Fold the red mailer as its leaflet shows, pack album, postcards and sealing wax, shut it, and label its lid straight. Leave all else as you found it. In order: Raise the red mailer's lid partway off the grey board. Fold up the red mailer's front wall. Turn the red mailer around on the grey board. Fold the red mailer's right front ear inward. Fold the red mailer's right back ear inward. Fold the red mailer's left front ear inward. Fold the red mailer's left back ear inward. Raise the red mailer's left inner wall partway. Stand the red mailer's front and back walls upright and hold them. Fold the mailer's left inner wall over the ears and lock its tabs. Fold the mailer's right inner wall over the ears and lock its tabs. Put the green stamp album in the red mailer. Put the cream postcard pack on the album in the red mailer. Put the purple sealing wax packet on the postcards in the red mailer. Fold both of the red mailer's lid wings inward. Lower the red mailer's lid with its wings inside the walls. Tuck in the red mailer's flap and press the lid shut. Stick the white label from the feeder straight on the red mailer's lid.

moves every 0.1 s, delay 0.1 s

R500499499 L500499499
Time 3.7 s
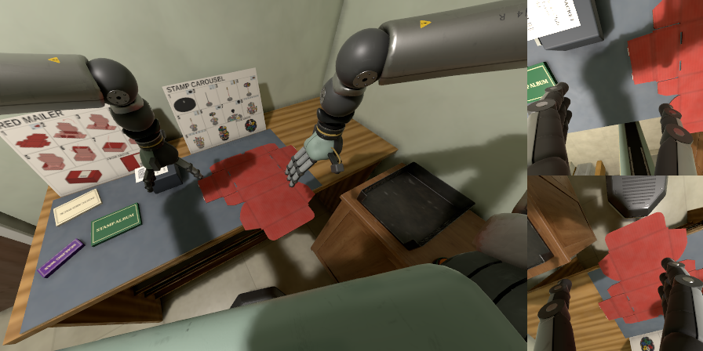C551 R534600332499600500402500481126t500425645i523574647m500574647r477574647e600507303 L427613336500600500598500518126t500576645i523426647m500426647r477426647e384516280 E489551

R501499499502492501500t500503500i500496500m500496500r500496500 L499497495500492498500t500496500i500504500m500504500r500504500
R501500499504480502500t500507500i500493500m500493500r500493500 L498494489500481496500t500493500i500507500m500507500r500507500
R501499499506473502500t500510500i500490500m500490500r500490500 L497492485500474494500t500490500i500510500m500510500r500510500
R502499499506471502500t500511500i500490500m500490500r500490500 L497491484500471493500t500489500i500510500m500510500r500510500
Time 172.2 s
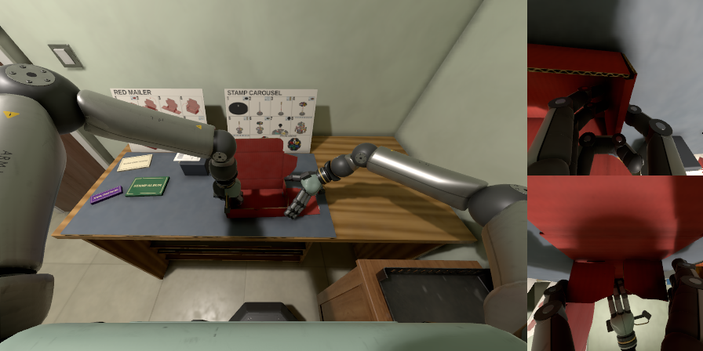C549 R518641350421562494511505401126t500424643i523585641m500585641r477586641e616575292 L464643347490597522401491494011t500512645i523476648m500483646r477520587e413532315 E500548

L500496498
L501496498m500504499r500498508
hold
Rr500498501
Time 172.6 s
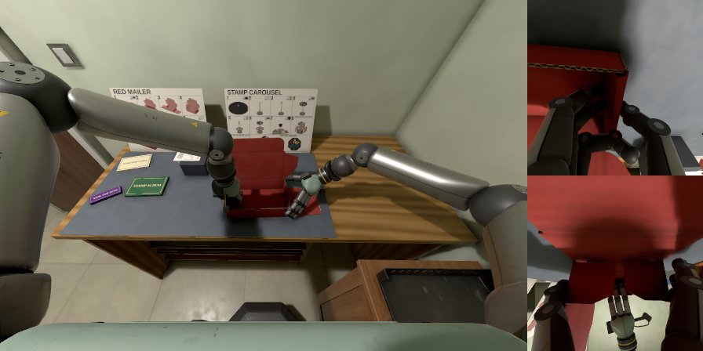C549 R518641350421562494511505401126t500424643i523585641m500585641r477588640e616575291 L464642345491597521400492494011t500509644i523476648m500481647r477517594e411531313 E500548

L500500499500500499500
hold
hold
Lt500501501i500509499m500509500r500505500
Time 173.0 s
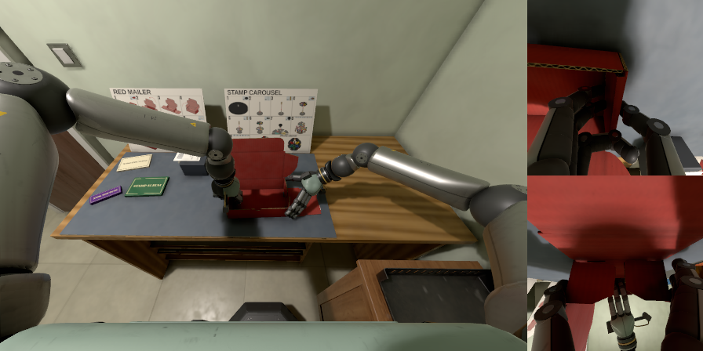C549 R518640350421562494511505401126t500424643i523585641m500585641r477587640e616575291 L464642345492597521400493494010t500509644i523476648m500481647r477517594e410531313 E500548

L500500499t500502502i500516495m500515494r500506499
Lt500502502i500516495m500515494r500506499
Lt500499501i500515494r500506498
Lt500496500i500514493m500508497r500502503
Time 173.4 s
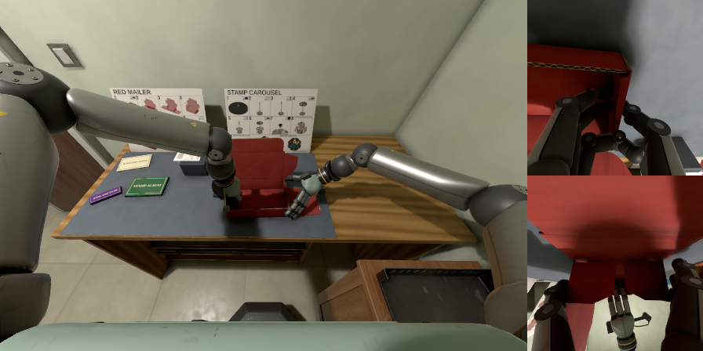C549 R518640349421561494511505401126t500424643i523585641m500585641r477587640e616575291 L464642345492597521400493494006t500513647i523490644m500490644r477523594e410531313 E500548

Lt500492497i500514493m500508497r500499503
Lt500488494i500514492m500508496r500497503
Lt500484491i500514492m500508496r500494504
hold
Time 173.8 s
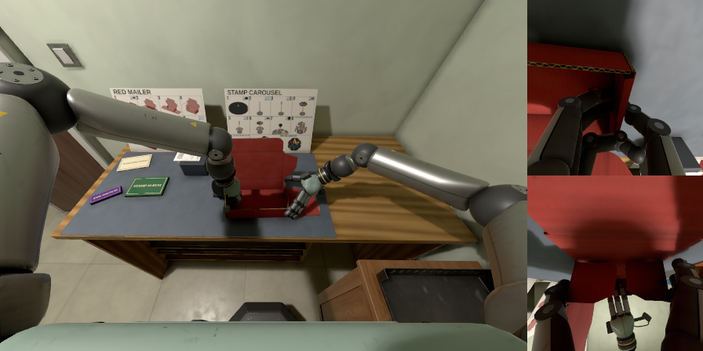C549 R518641349421562494511505401126t500425643i523585641m500585641r477587641e616575291 L464642345492597521400493494004t500514647i523493643m500492644r477524594e410531313 E500548

Rr500498500 Lt500496498r500498504
Lt500493497r500497507
Lt500489496r500496509
Lt500485494r500495511
L499502498t500481493
